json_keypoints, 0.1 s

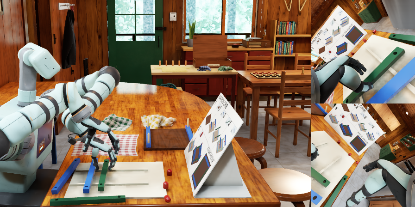R 384 -268 1180, -1 -2 -100, 100 -1 -1, 81, tips 13 -10 103, 18 89 104, 3 90 105. L 364 -107 1052, 1 -1 -100, -100 -6 -1, 32, tips 13 -17 105, 18 -62 105, 3 -62 106. Base. Camera 591 -1436 1626, -3 97 -24, 100 3 0
{"right": {"points": [385.4, -265.7, 1299.9, 333.4, -267.3, 1180.7, 434.0, -268.0, 1179.3], "thumb": [12.6, -10.3, 103.3], "index": [17.8, 89.0, 104.3], "middle": [3.4, 89.6, 105.3]}, "left": {"points": [362.4, -106.6, 1172.1, 337.3, -108.9, 1051.8, 389.7, -105.7, 1052.3], "thumb": [12.7, -16.7, 104.8], "index": [18.0, -62.0, 105.2], "middle": [3.5, -61.6, 105.6]}, "base": [0.0, 0.0, 0.000]}

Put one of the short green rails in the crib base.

{"right": {"points": [385.4, -265.3, 1299.7, 333.5, -267.0, 1180.4, 434.1, -267.6, 1179.1]}, "left": {"points": [362.6, -106.1, 1169.3, 337.3, -108.4, 1049.1, 390.1, -105.2, 1049.5], "thumb": [12.7, -16.8, 104.8], "index": [18.0, -62.1, 105.1]}}
